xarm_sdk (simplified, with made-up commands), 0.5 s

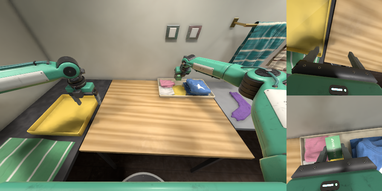R 867 -307 873, 46 1 -89, 3 -100 0, 45. L 495 298 944, 1 -1 -100, 3 -100 1, 100. Base. Head 0 43. Camera 139 1 1333, 73 0 -69, 0 -100 0
right.set_servo_cartesian([867.3, -306.9, 873.2, -179.9, -27.5, 1.6])
right.set_gripper_position(346)
left.set_servo_cartesian([495.4, 298.0, 943.6, 179.6, -0.3, 1.4])
left.set_gripper_position(772)
base.move(0.0, 0.0, 0.0)
head.move(0.1, 43.1)

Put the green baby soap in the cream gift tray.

right.set_servo_cartesian([879.5, -330.0, 859.1, -179.9, -27.4, -2.2])
right.set_gripper_position(326)
left.set_servo_cartesian([495.2, 297.9, 943.7, 179.6, -0.3, 1.4])
